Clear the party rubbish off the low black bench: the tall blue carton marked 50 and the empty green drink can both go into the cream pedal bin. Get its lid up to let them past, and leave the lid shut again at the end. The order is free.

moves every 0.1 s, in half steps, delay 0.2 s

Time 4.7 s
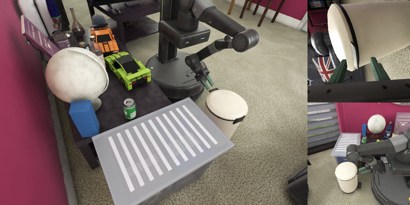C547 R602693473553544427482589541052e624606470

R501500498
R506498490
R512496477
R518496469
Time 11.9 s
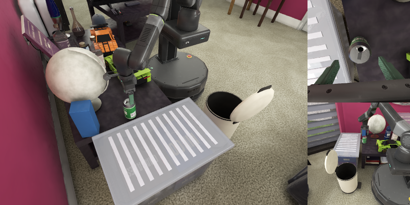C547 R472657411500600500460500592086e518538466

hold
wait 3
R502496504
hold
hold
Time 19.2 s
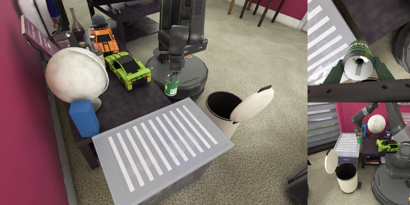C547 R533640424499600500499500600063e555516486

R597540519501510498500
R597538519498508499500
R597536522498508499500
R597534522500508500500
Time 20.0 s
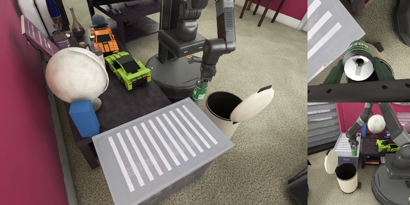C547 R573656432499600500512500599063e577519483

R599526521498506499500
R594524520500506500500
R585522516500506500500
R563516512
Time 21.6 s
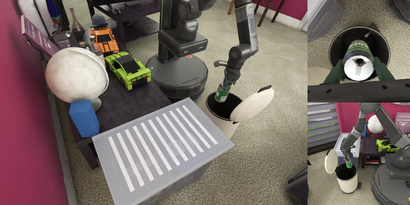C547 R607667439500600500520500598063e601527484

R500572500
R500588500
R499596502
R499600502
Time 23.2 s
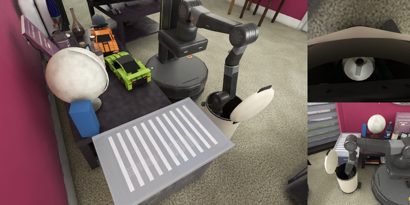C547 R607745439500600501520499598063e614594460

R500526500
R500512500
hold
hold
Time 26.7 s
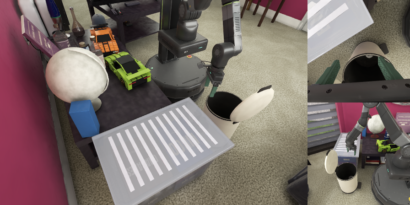C547 R578661429494599490495510599084e584523481

R392490464492496516500
R392490464492496516500
R390490465492498516500
R390490465493498519500
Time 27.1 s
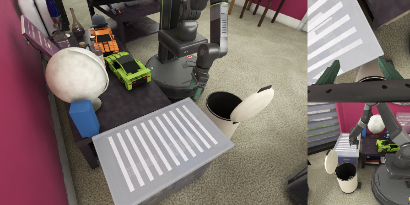C547 R555658421485598484491515598084e572523478

R391490466493498522503
R391488466492498523500
R390488465493498526500
R390488465494498527500
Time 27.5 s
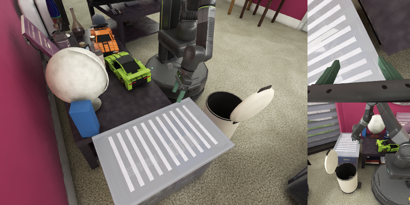C547 R530656413473594479487518597084e560526475

R391488463494498527500
R390486465496498528500
R390486465498498529500
R388486466498498532500
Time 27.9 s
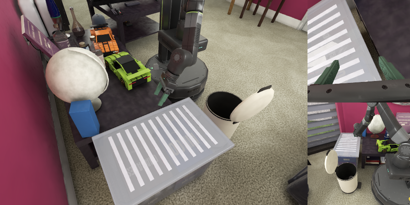C547 R506654405456586474482519596087e549531472

R390486467500498533500
R391488466501498532500
R391492466503498533503
R389500469503500533500
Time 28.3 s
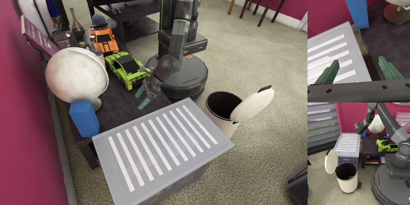C547 R479651396436572474476514596087e535542467

R392508471502502534500
R399516473502502534500
R411520476502502530500
R434516484502502523500
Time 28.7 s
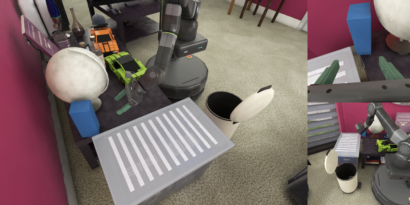C547 R455652389420555475474505596090e524558462

R459512490499502516500
R482506495499500509500
hold
R500496500
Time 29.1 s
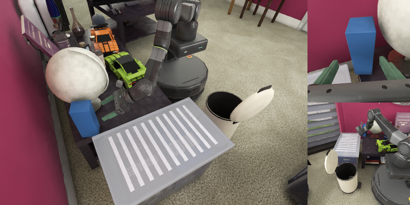C547 R442656386413543477475500597090e519569460

hold
R499500502
R491506503500502500500
R477514502500504500497
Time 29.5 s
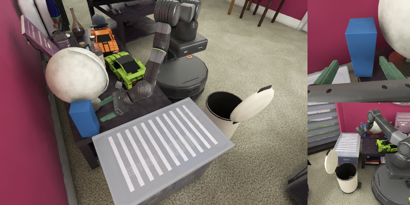C547 R442656386412542477475500597090e518569460

R458524499500504500500
R443530497500506500500
R435530494497506501500
R438528493499506502497
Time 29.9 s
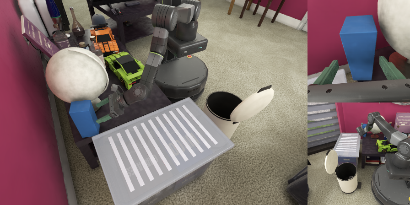C547 R433661385412543481478499598087e515579460

R451522495500504500500
R469512497500504500497
R484502499
R497500501500500500497
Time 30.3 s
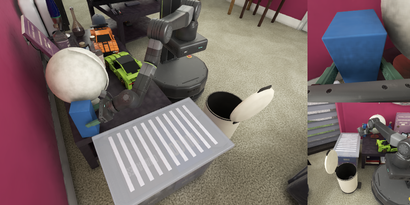C547 R423666384411543483481500598081e511590460

hold
R501496503499500502497
R499498502
R499498502500500500497
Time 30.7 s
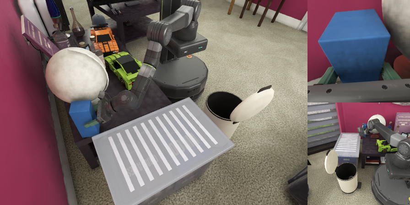C547 R421667384411542484482500598075e511593460

R502498501
R502498501500500500497
hold
R502498501498500499497
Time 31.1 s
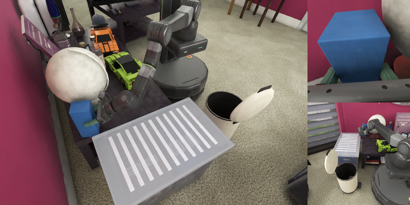C547 R421667384411542484482500598070e511593460

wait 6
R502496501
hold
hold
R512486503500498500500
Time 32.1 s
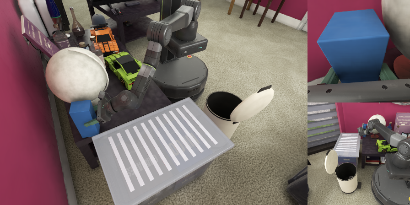C547 R421667384411542484482500598069e511593460

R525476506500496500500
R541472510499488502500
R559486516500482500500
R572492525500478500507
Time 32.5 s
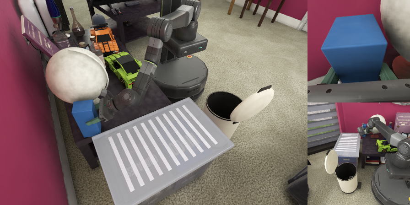C547 R425664384411542482480500598070e511588460

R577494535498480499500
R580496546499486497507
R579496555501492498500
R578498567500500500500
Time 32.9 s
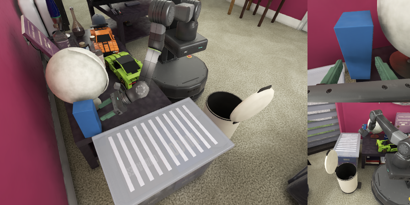C547 R441662390415542469465500594071e512571463

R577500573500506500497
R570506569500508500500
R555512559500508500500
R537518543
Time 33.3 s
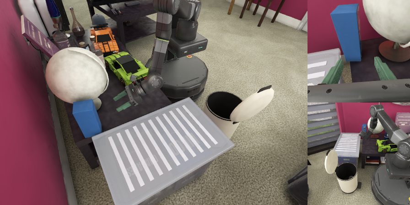C547 R458662405415542469466500594068e518558465

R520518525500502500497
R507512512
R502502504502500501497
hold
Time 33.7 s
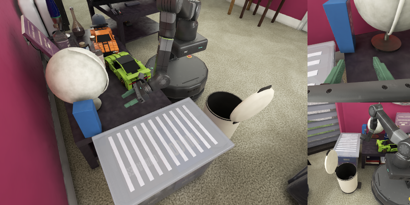C547 R465666412414542471468500595062e521557464

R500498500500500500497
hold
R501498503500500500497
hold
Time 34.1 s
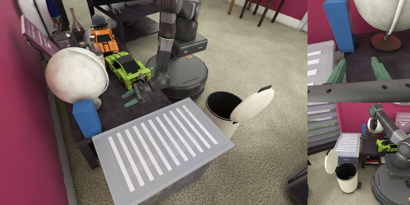C547 R465666412414542471468500595056e521557464

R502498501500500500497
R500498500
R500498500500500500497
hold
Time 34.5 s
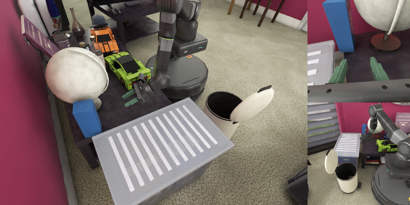C547 R465666412414542471468500595050e521557464

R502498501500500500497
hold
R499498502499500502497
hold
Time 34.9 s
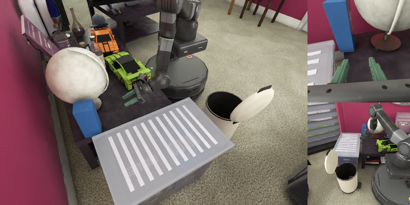C547 R465666412414543471468499595044e521557464

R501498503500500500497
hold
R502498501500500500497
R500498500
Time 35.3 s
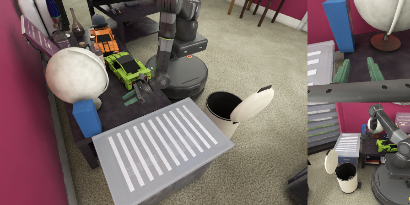C547 R465666413414542471468499595038e521558464

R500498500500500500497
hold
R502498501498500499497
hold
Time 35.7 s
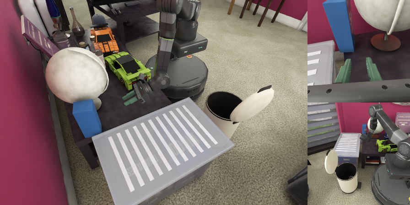C547 R465666413414542471468499595032e521558464

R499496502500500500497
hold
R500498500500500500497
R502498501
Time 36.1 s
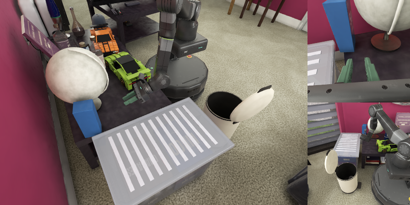C547 R465666413414542471468500595026e521557464

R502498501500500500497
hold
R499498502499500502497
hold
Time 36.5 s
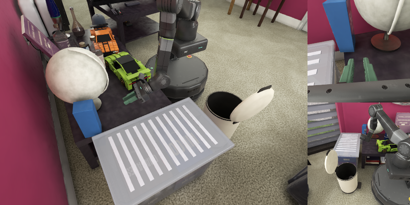C547 R465666412414543471468500595020e521557464

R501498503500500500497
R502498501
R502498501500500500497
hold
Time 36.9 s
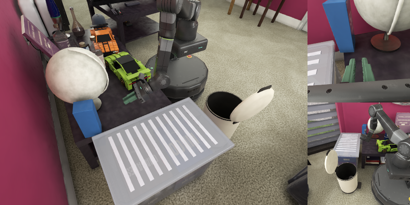C547 R465666413414542471468500595014e521557464

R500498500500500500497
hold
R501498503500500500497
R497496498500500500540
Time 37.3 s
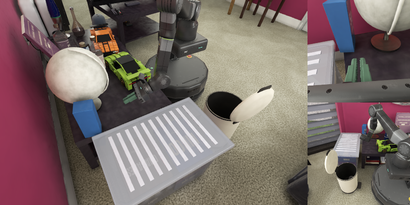C547 R465666412414542471468500595006e521558464

R488494490500504500540
R476490478500504500540
R461484461500502500540
R448478448500500500540
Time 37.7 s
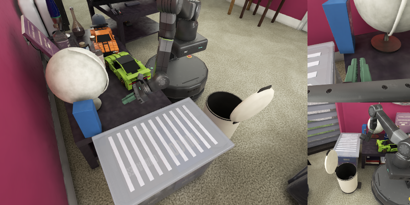C547 R462665410414542473470499595027e521558464

R439476439500500500540
R437474436497498501540
R440476438497498501527
R450480449
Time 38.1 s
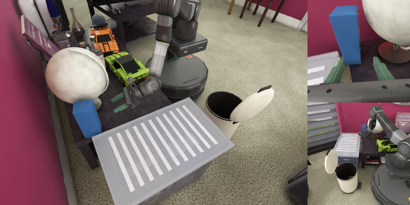C547 R451662399414542473470499595074e518561463

R463484465500498500500
R478488479
hold
hold
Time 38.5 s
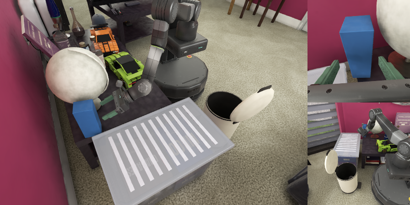C547 R441658388414542472469500595090e516567463

R502498501
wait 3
R488504500
R476510497500502500500
R459520493500506500500
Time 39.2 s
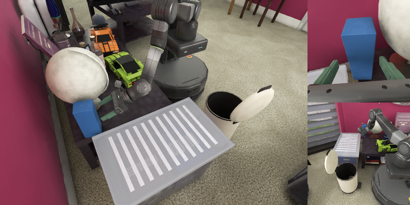C547 R441658388414542472469500595090e515567463

R445524489500506500497
R438530489500506500500
R440526490497506501500
R455518492499504502500
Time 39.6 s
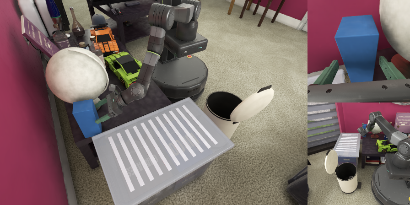C547 R432662386413543474472499596090e512576462

R471510493499502502497
R486504496
R497500501500500500497
R501496503
